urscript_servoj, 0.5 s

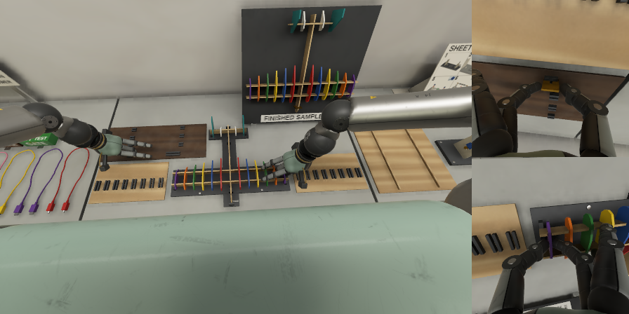R joints 87 55 -118 129 -58 -17 67, 354 -202 48, 0 16 -99, 0 99 15, 2, tips 0 -10 144, 23 84 143, 0 9 147, -23 78 145. L joints 90 72 -121 102 -47 -8 26, 486 424 27, 21 -7 -98, 2 100 -7, 28, tips 0 24 145, 23 -103 129, 0 -22 146, -23 -100 131. Torso joints 743. Base. Camera 117 -3 683, 45 -3 -89, -6 -100 0
servoj([1.5194, 0.9619, -2.0515, 2.2531, -1.0120, -0.2943, 1.1762]) # right
rq_move(252) # right
set_thumb([0.000, -0.010, 0.144]) # right
set_index([0.023, 0.084, 0.143]) # right
set_middle([0.000, 0.009, 0.147]) # right
set_ring([-0.023, 0.078, 0.145]) # right
servoj([1.5772, 1.2540, -2.1171, 1.7823, -0.8176, -0.1414, 0.4624]) # left
rq_move(199) # left
set_thumb([0.000, 0.024, 0.145]) # left
set_index([0.023, -0.103, 0.129]) # left
set_middle([0.000, -0.022, 0.146]) # left
set_ring([-0.023, -0.100, 0.131]) # left
set_torso([0.743])
set_base([0.000, 0.000, 0.0000])

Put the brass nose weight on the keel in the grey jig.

servoj([1.5408, 0.9752, -2.0410, 2.2746, -1.0345, -0.2783, 1.1915]) # right
rq_move(231) # right
set_thumb([0.000, -0.016, 0.143]) # right
set_index([0.023, 0.092, 0.137]) # right
set_middle([0.000, 0.014, 0.146]) # right
set_ring([-0.023, 0.090, 0.138]) # right
servoj([1.6138, 1.2810, -2.0872, 1.8736, -0.8898, -0.1737, 0.5182]) # left
rq_move(239) # left
set_thumb([0.000, 0.010, 0.140]) # left
set_index([0.023, -0.096, 0.135]) # left
set_middle([0.000, -0.001, 0.139]) # left
set_ring([-0.023, -0.095, 0.136]) # left
set_base([0.000, 0.000, 0.0002])
